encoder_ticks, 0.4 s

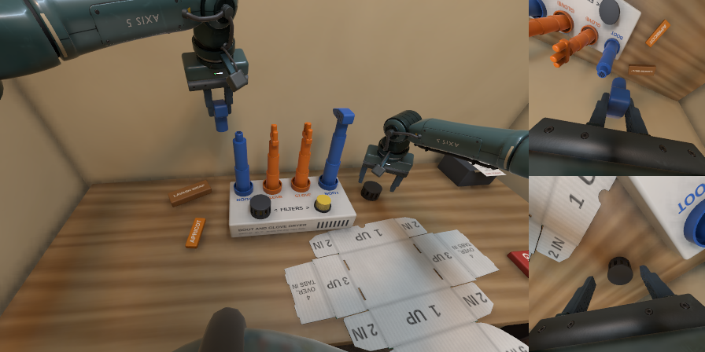R joints 85 53 -101 71 -97 70 -125, 563 -416 79, 14 -11 -98, 57 82 -1, 78. L joints 112 5 -100 61 -85 85 -115, 600 19 324, 34 6 -94, -18 98 0, 27. Torso joints 365. Base. Head -8 41. Camera 113 -12 541, 75 -11 -66, -14 -99 0
3016,2648,902,2855,941,2842,631,78,3321,2109,905,2742,1075,3011,739,27,365,0,0,2048,1956,2514

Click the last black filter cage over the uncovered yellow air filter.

2990,2598,912,2727,966,2821,553,78,3299,2061,927,2680,1076,2979,595,22,365,0,0,2048,1956,2513
